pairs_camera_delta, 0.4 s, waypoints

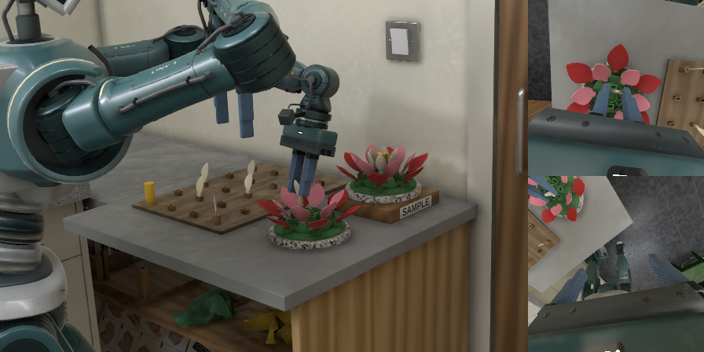R -49 -88 1453, 6 96 28, 36 24 -90, 110. L 68 24 1700, -19 98 10, -61 -20 77, 22. Base. Camera 1472, -6 -96 -28

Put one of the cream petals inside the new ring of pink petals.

R: position x=+0 y=+0 z=+0 | L: position x=+2 y=+9 z=+0 rotation rx=-0.2 ry=-3.0 rz=-0.9 grip=-4 | base forward=+0 left=+0 turn_left=+0.0
